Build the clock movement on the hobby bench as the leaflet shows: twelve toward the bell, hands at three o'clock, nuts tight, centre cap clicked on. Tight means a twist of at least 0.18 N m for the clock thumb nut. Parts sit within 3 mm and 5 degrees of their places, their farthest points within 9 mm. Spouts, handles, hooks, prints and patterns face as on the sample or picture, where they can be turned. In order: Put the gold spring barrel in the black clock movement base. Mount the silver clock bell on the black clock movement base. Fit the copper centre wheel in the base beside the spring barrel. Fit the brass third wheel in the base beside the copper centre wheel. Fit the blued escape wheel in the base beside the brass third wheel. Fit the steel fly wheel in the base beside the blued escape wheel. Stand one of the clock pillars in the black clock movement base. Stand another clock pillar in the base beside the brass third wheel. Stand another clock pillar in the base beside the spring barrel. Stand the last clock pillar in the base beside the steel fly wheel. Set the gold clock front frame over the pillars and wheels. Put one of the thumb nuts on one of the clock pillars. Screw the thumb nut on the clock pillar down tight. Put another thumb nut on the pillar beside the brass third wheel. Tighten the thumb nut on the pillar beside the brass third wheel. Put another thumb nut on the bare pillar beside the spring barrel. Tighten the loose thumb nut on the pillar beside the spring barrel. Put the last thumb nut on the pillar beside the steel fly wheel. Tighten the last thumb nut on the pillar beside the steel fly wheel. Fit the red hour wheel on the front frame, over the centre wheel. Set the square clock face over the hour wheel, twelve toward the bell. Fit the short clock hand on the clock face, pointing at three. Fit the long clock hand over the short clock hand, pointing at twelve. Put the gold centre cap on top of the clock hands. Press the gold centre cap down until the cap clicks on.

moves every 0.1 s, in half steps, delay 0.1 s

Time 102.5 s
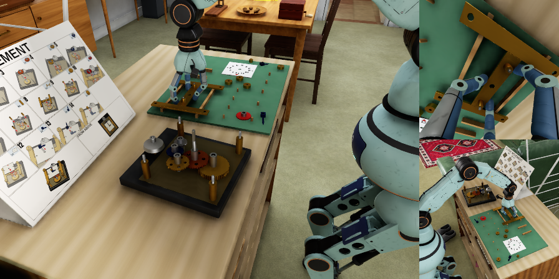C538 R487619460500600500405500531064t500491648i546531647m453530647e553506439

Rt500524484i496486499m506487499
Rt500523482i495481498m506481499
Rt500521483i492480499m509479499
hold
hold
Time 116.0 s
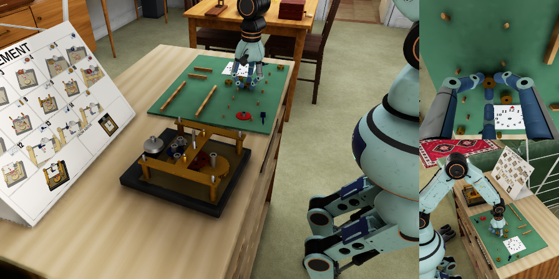C538 R532621480500600500433500574021t500482646i516509646m484509645e574489448

R500482500
R496470490500494500500
R492460472500480500500
R486458442500460500500
R480466412500438500500
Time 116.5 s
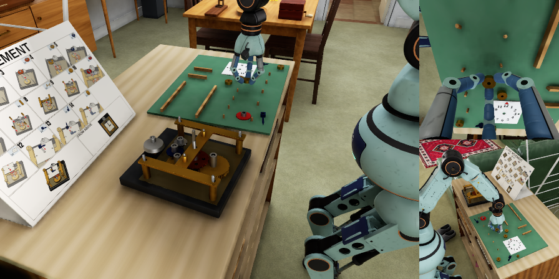C538 R530612474500600500423500563021t500482646i516509646m484509646e578484443

R476478396500424500500
R476484396500416500500
R477486400499412499500t500506498i492496497m508495497
R477486406499412499500t500507497i491495496m509495496
R478488413500412500500t500508497
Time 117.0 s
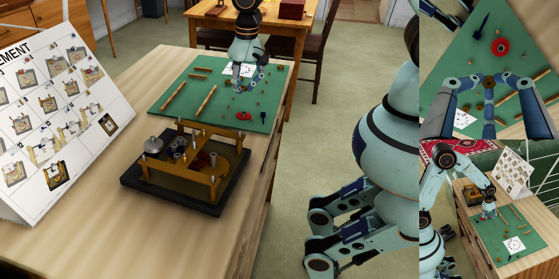C538 R525608450500600500400500499021t500482646i516509646m484509646e580481432

R480490415500412500500
R481490416499412501500m510495495
R481488419497412500500m510494495
R481488422499412499500
R481490422500412500500
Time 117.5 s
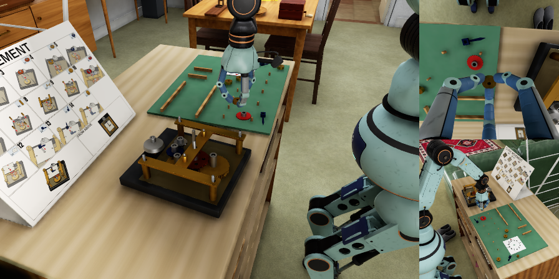C538 R519604425500600501441501420020t500483646i515509646m484509646e579480422

R482490423499412501500
R481488422499412501500
R481488422499412501500
R482490420500412500500
R481490419500414500500
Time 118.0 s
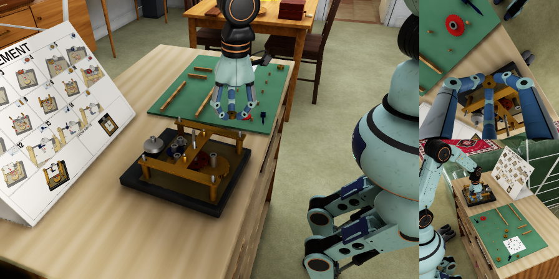C538 R514602406500600500511500401020t500483646i515509646m484509646e578480417

R481488419499414499500
R480488415497412500500
R478488410499412501500
R478488405499412501500
R476486396499414501500
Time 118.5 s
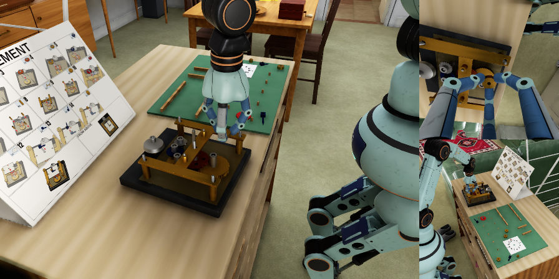C538 R508598379500600500585500448020t500483646i515509646m484509646e573484406

R476486396500420500500
R477490403500432500500
R481498422499450501500
R490508452497472500500
R496510479497488500500t500506497i493496497m508495496
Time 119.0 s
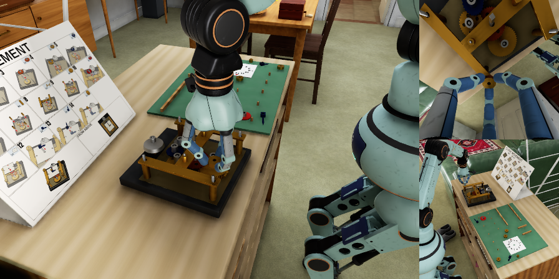C538 R503597357500600500600500500020t500483646i515509646m484509646e567491395

R497508491499496501500t500504498i495497498m507496497
hold
Rt500505498
R500500500
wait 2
R501506499501500501500
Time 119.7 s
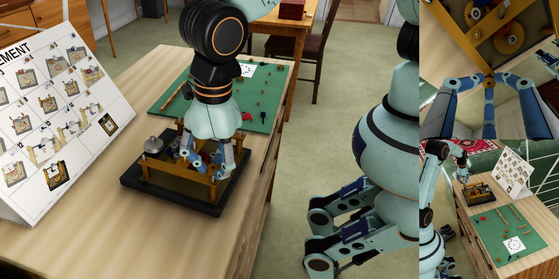C538 R502598356500600500600500502021t500482646i516509646m484509646e567491394

R501510499504498502500
R501512499
R500512500501500501500
R501510501
R501510501
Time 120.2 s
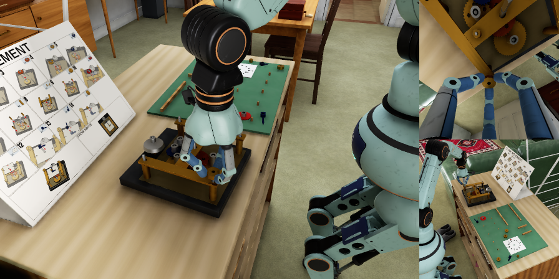C538 R503601355499600502600501503021t500482646i516509646m484509646e566492393

R500512500
R500512500501508499500
R500508500501542499500
R501502499500576500500
R503500500500594500500t500506497i492498497
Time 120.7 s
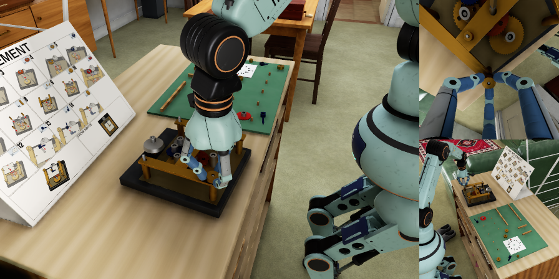C538 R503603355499600502596501474021t500482646i516508646m484509646e565493392

R501500501499598499500t500507497i491497496m508495496
R501500501499598499500t500509496i490497496m509494495
R501500501500598500500
R503500500501598499500i491497496
R501500499501598499500t500508497i492496496m510494495
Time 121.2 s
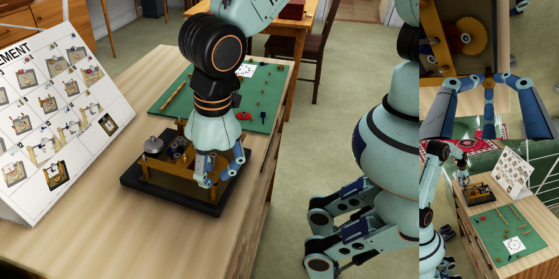C538 R503603355501600502538501407020t500482646i515509646m483509646e564494392

R500500500499598499500
R501500501499598499500
R503500500500598500500
R501500499501596499500
R501500499499598499500
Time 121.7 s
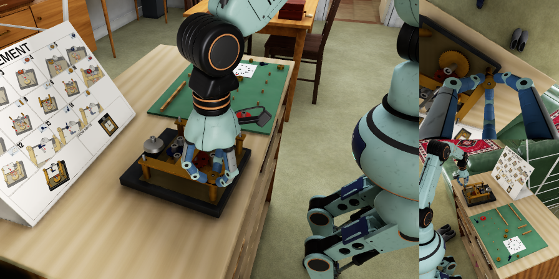C538 R503603355502600500458501409020t500483646i515509646m484510646e564494393

R500500500499598499500
R500500500500598500500
R501500499500590500500
R501500499500558500500
hold
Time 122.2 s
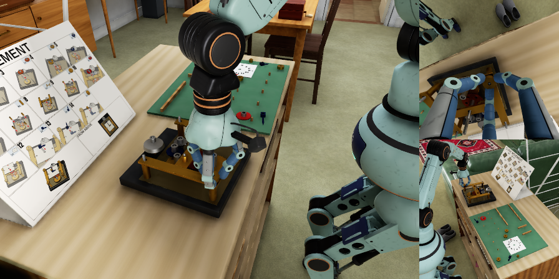C538 R503603355501600498404501473020t500483646i516509646m484510646e565493393

Rt500505498i492497497m508493496
Rt500503499i494498498m506494497
Ri495498498m505495498
Rt500501499i498499499m502499499
Rt500499500i501500500m499501500
Rt500497500i503501500m498502500
Rt500495500i504502500m496502500
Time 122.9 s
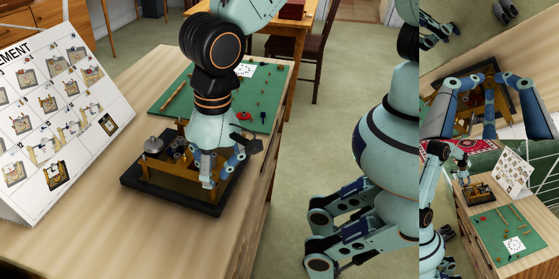C538 R503603355501600498403501476024t500482646i517510646m482512646e565493393

Rt500491500i507504500m492504500
Ri506503500m494503500
Rm497501500
R497500500
R484500498
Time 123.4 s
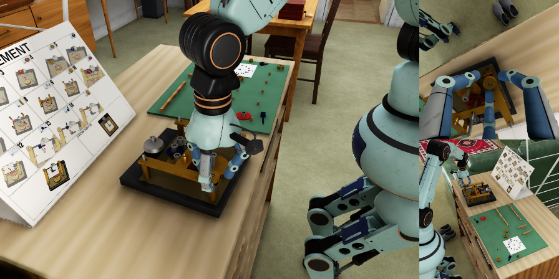C538 R503603355501600498403501476039t500473646i524514646m476514646e565493393

R473500492
R479500478500492500500t500499500
R492500466500480500500
R491500464500476500500t500504499
R484500474500476500500
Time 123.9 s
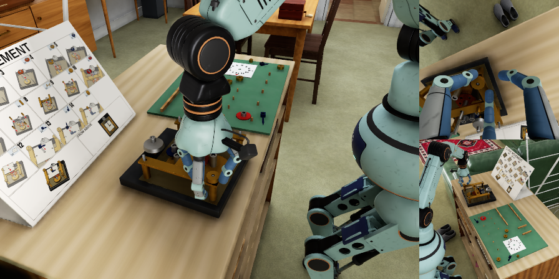C538 R499603349502600499406501465041t500470647i524514646m476514646e562498390

R476500489500476500500t500503500
R474500502499476501500
R477502516499476501500
R481502526500474500500
R492502532500474500500t500497501
